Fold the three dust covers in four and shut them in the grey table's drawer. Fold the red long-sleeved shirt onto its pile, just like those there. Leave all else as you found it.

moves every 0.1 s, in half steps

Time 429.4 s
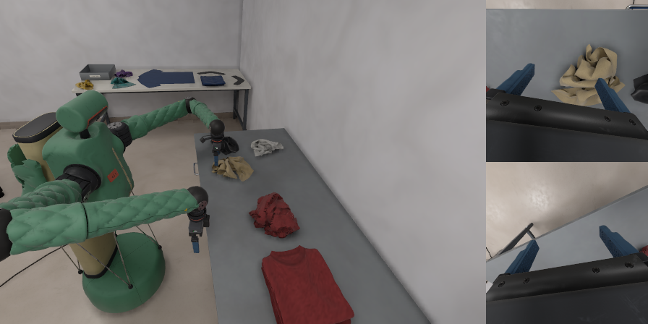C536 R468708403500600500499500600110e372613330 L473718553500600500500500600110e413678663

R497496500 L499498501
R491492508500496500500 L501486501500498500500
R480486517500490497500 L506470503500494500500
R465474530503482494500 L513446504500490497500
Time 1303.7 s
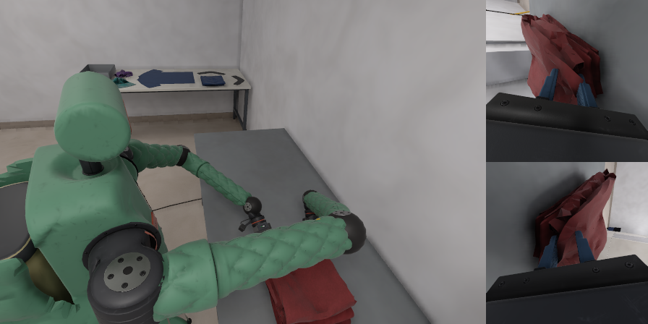C536 R594735419498554416512417446030e576636359 L543735407537554425488583554032e423693524

R498492536504500501500 L483492534504500501500
R499492537504500501500 L483492534504500501500
R499492537504500501500 L482492532504500501500
R499490537504500501500 L481490534504500501500
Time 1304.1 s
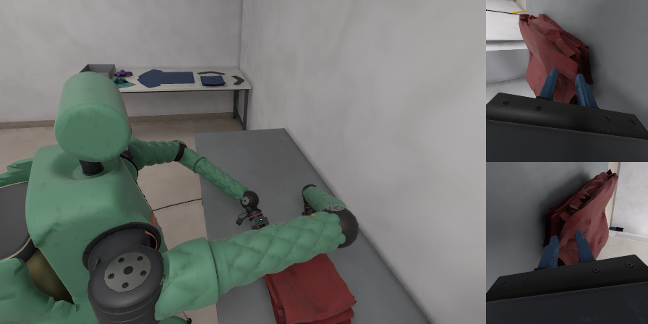C536 R595734427498556417513418444030e574637364 L539734415537556426488582556032e418688528

R498490536504500501500 L482492532504500501500
R497492530 L487492526504500501500
R498494520503500500500e478510537 L491494519
R500496508e482508529 L495494509
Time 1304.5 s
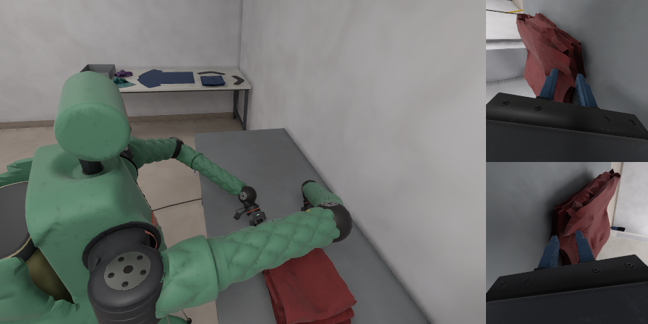C536 R594733433497558419513419442030e571638369 L537733421537558427487580558032e414685531

Re486512522
hold
hold
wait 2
R498498496 L500500497
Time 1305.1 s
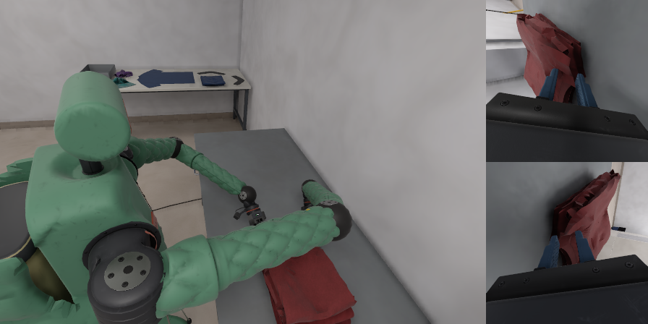C536 R595733433498558419513419442030e571637369 L537733421537558427487580558032e413685531

R500498494 L501500496
hold
L500498494
hold
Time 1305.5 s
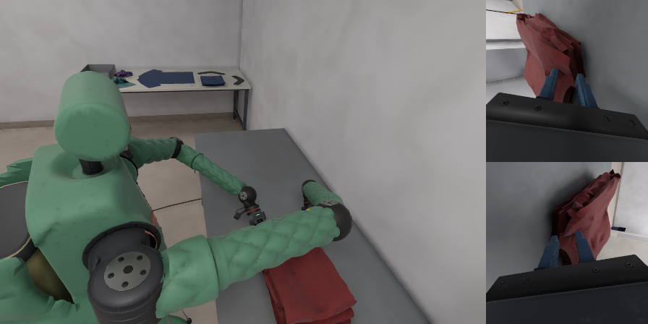C536 R595733433498558419513419442030e571637369 L537733420537558427487580558032e413685531

hold
R500488492505496497508 L501488493504504504506
R501476487512492495521 L504476487509508508519
R503460479519486493500 L506460478514514515500
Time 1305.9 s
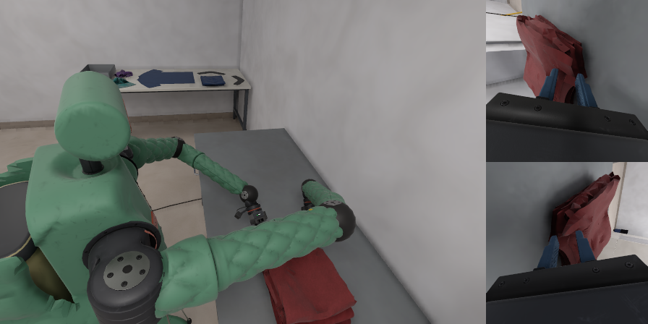C536 R595731432501561421513421440042e573634366 L537731419533561428487579560040e417684531

R504456471524484492520 L507456471518516519523
R508454464528484490500 L509456463520516520500e596460492
R510462456528486493509 L510462456522514520508
R512470444528492498500 L514472445526510516500
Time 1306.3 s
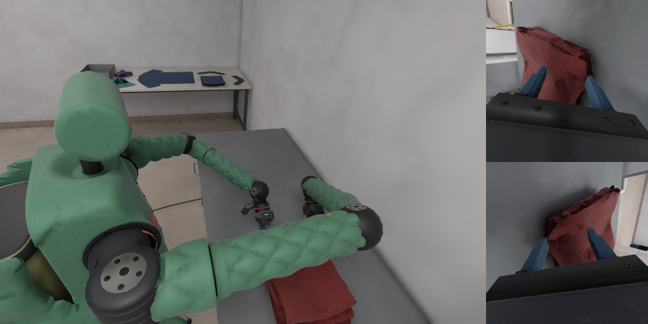C536 R596723425513574434516432428071e580622350 L539723413517573434483568571071e434676530

R513478434531498504508e530478395 L516480434532504510509
R516486428533500508500e526486384 L517488427533500508500
R517488421533500508509e522494370 L517486421534500507508
R518488420533502508500e515500372 L517488421533500508500
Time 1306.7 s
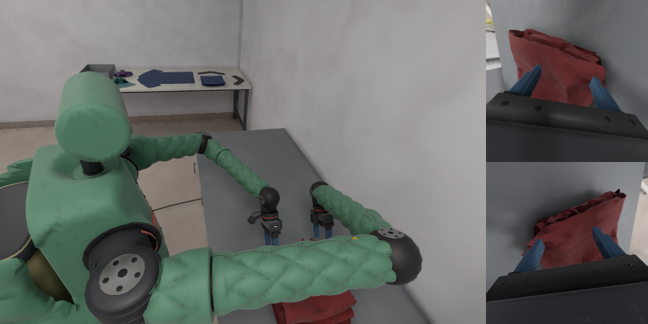C536 R600720412512587452519451415088e586616324 L543720399511587452481549585088e457669522

R517488421533502508509 L517490421532500507509
R517490421533500508500 L517490421533500508500
R517492424530500508503 L517490424534500507503e616462413
R516500425530500508500 L516498425532500507500e605466409
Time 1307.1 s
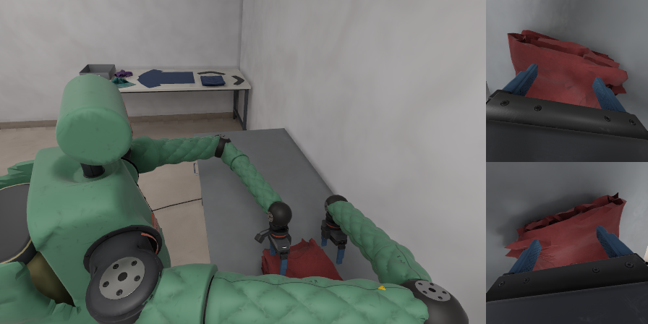C536 R604719396506596473521472406100e587616294 L547719383506596473479527594100e481663506

R514506427529500507500 L514506427529500507500e597472407
R514516427527500506500 L513516428527500506500
R515518433524500506500 L515518433526500504500
R512518444520500505500 L512518444520500505500
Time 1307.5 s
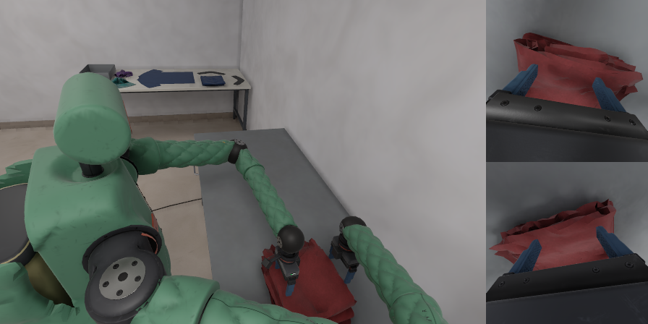C536 R607721382502600490522490403100e582620269 L550721370502600491478509597100e499658487

R509514457516500503500 L510512458514500502500
R503506479 L505506480507500501500
L498500496503500500500
R496494504500500500500
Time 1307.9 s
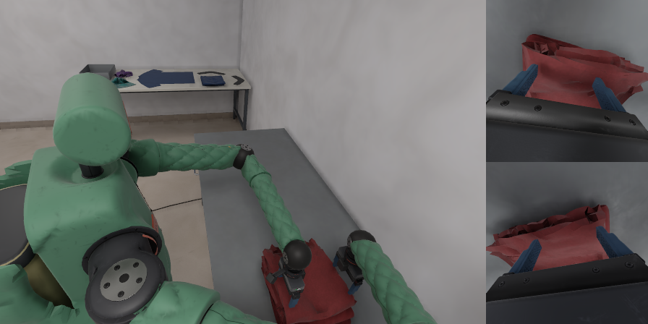C536 R609724375500600500522500403100e579622261 L552724362500600500478500598100e505658479

hold
hold
hold
hold
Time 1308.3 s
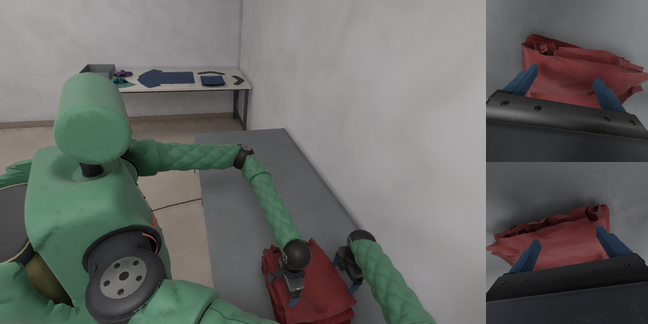C536 R609724375500600500522500402100e579622260 L552724362500600500478500598100e505658478

hold
R497496503
hold
L496496502
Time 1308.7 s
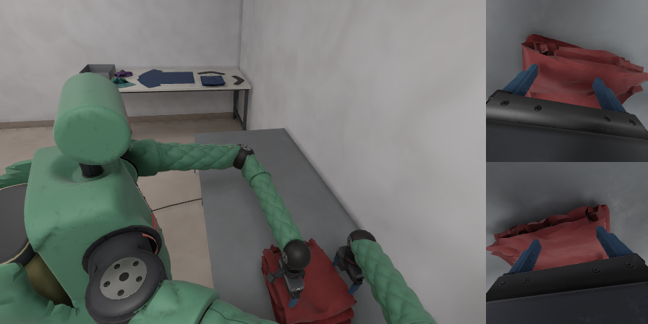C536 R609724375500600500522500402100e579622261 L552724362500600500478500598100e505658479

hold
R496508499 L496508499
R494526500 L494526500
R494542500e507522519 L494542500
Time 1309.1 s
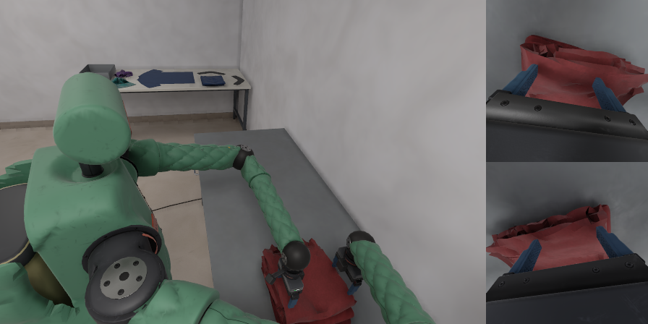C536 R609726375500600500522500402100e580624261 L552726362500600500478500598100e504659478

R496546502e509522526 L496546502
R497542500 L497544500
R497538500 L497538500e498520490
R497532500 L497532500e500514492
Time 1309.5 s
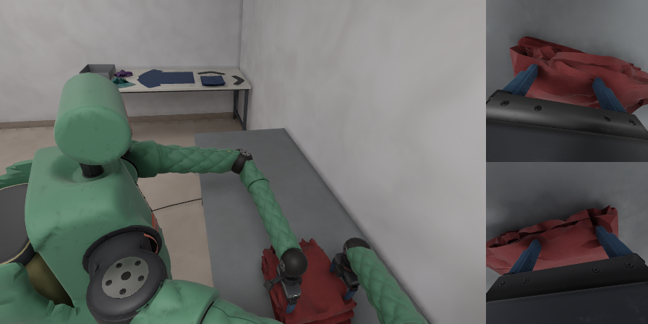C536 R609736375500600500522500402100e580627263 L552736362500600500478500598099e503664478

R497526500 L497526500
R497518500 L496520502
R497512500 L496514502
R497504500 L496506502
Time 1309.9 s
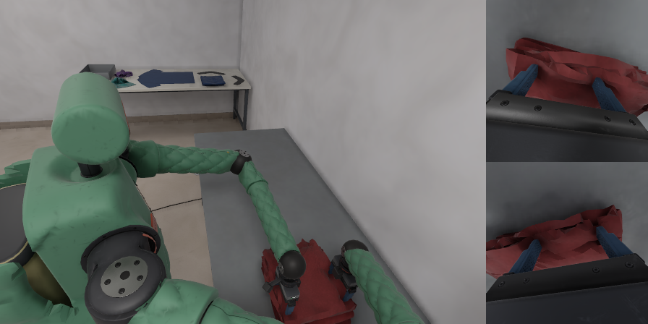C536 R608738375500600499522499403100e581628265 L551738362501600499478501598099e503665477

R499488499 L499490501
R499468499 L499468501
R496444499 L497444500
R494430500e498474493 L494432500e507482498
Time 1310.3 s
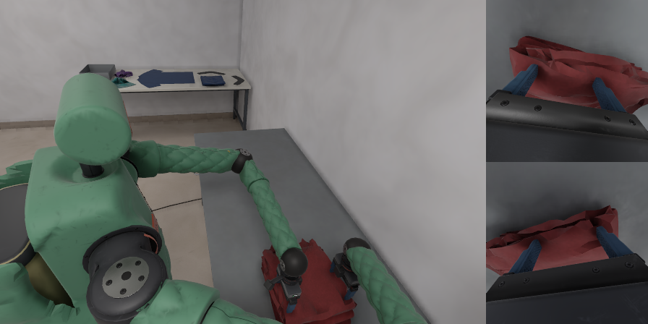C536 R609735375500600499522499402100e580627263 L552735362500600499478501598100e504663478

R494432500e500474497 L494434500e509466502
R496452502 L493454502
R496476502 L496474502
R497494500
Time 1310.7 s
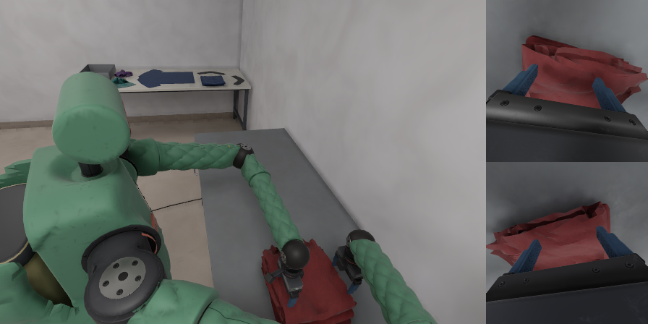C536 R608724375500600500522500402100e579622261 L551724362500600500478500598100e505657479

hold
hold
hold
hold
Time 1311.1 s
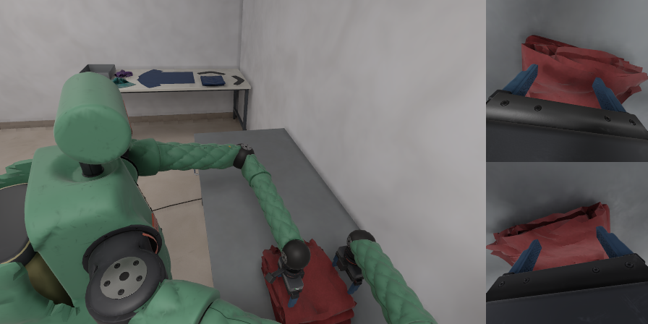C536 R608724375500600500522500402100e579622261 L551724362500600500478500598100e505657479

R496494502 L496496502
hold
R497496503
hold
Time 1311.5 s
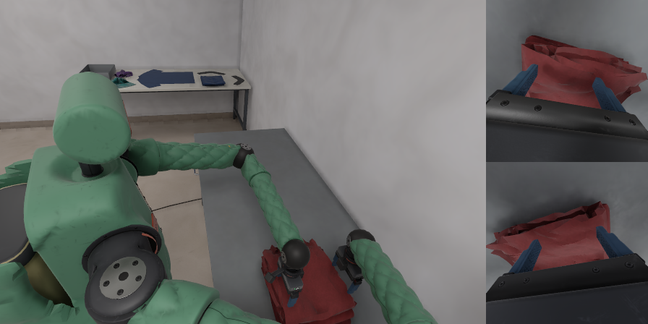C536 R608724375500600500522500402100e579622261 L551724362500600500478500598100e505657479

hold
R492496515500500500489 L494496513500500500489
R487496529500500500466 L490496532500500500466
R482496551 L487496553
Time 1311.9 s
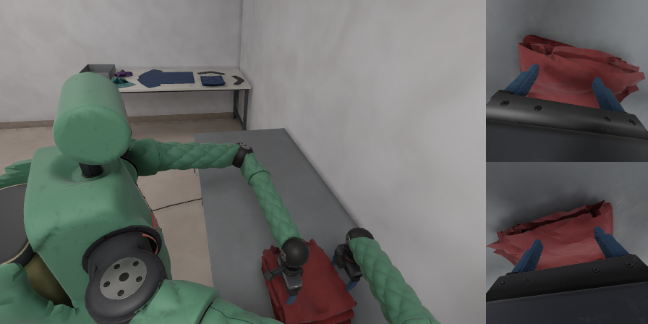C536 R608724378500600500522500402082e580622263 L551724365500600500478500598086e503657482

R481498563500500500468 L485498565500500500464
R478500569e521506572 L483500570
R478504569 L483504570
R477508568 L484510569e462500549
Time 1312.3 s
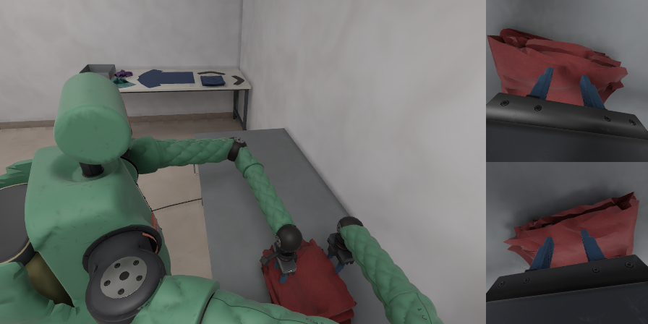C536 R604724391500600500522500402050e584622275 L548724379500600500478500598050e496657493

R478514564 L487516563e463500545
R482528551 L489528552e468510533
R488538538 L489538536e474518523
R493540520 L493542520
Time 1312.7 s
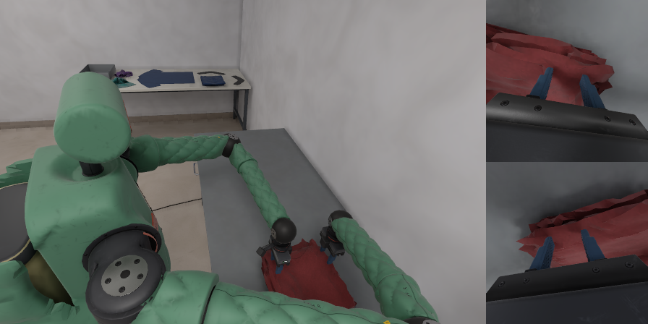C536 R601730402500600500522500402050e586626286 L546730390500600500478500598050e489658500

R496536507 L498536509
R497532500 L497532500
R497528500 L497528500
R497524500 L497524500
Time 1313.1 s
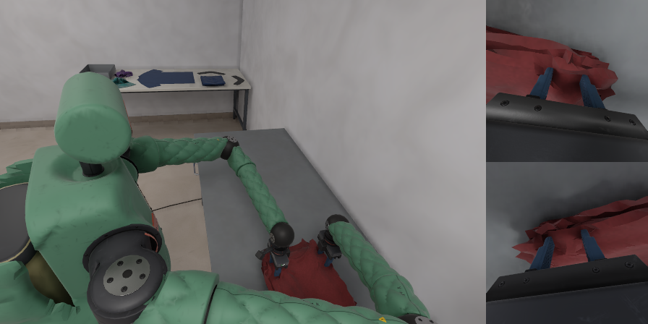C536 R601737403500600500522500402050e586630288 L546737391500600500478500598049e488661500

R497522500 L497522500
R497514500 L497516500
L497510503
R499496499 L497496503500500500500
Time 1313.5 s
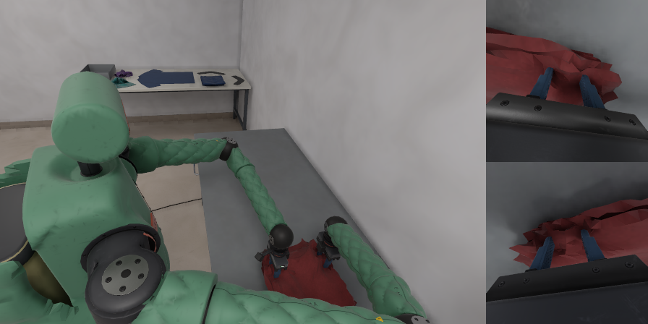C536 R601739403500600500522500402049e586631289 L546739391500600500478500598049e487663500

R499478499 L499478501
R497456500e501482501 L497456500e507476504
R497440500e501472501 L496442499
R496450502e502482507 L494452500
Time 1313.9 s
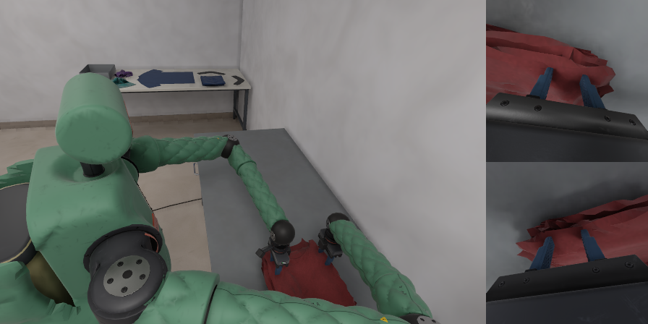C536 R601733403500600500522500402050e586627287 L546733391500600500478500598050e488659501

hold
hold
hold
hold
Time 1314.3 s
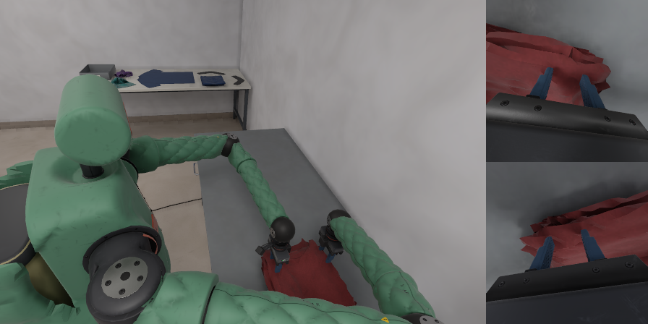C536 R601730403500600500522500402050e586626287 L546730391500600500478500598050e488658501

hold
hold
R497498500 L497498500
hold
hold
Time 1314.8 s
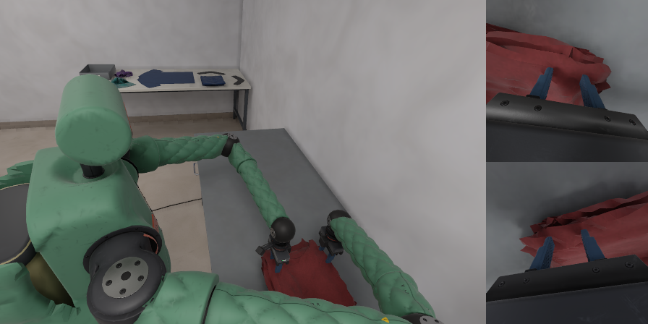C536 R601730403500600500522500402050e586626287 L546730391500600500478500598050e488658501

hold
R495476493500504500506 L497484500500500500504
R494452486500506500518 L496470502500500500512
R490428469500510500500 L495452506
R483420456499514499512e490468457 L492442509500500500519e497490503
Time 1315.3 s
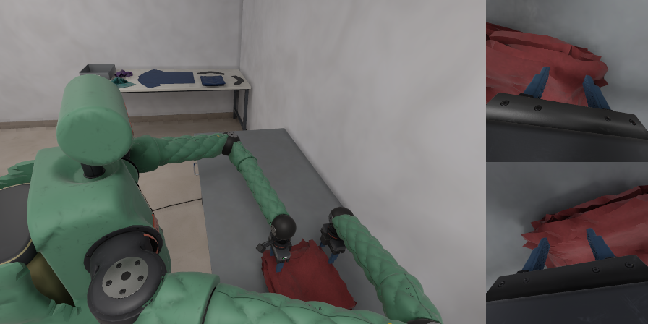C536 R600722400500600500518500402068e585623282 L546725391500600500478500598062e488655502

R477426436499522499500e487468440 L491436513500502500500e496470513
R471440421500526500512e480476426 L488438516500504500514e495460517
R469454408500528500500 L490440523500506500500e491460522
R468456407499528501512 L487442526500508500515
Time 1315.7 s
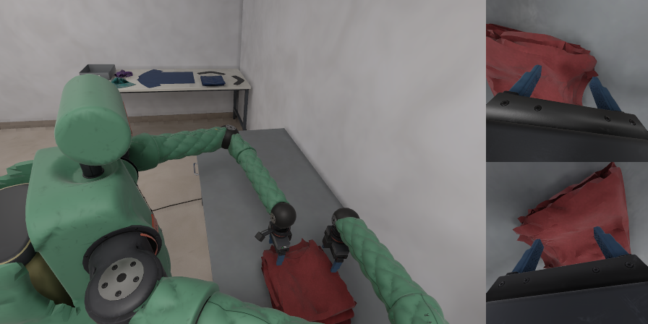C536 R595710385501600500501500400092e581616265 L544713394500600500480500598088e487648506

R466454406499530501500 L486442531500510500500
R470456411499528501506 L485444529500510500507
R474462424500524500500e468494434 L486452525500508500500
R478474443499516501500 L488466519
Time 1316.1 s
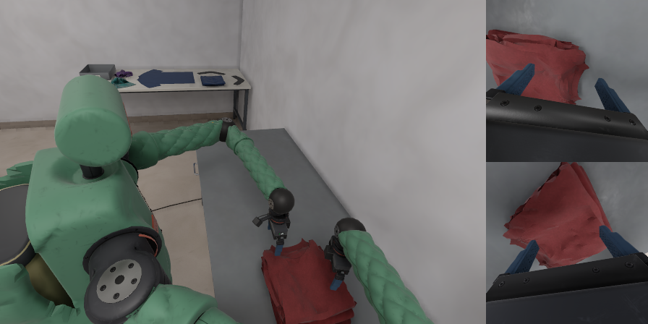C536 R590702368500600500484500401110e572614245 L542703399500600500487500599110e483642511

R486484471499510501500 L495480512500502500500
hold
hold
R499498501
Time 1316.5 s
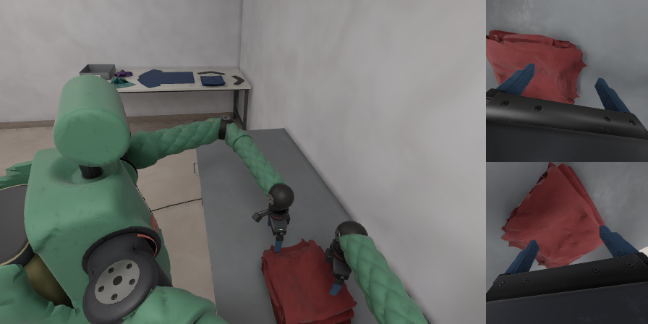C536 R588700363500600500478500403110e570614242 L541700401500600500488500599110e482640512

hold
B494502499
B483506497
B471510494
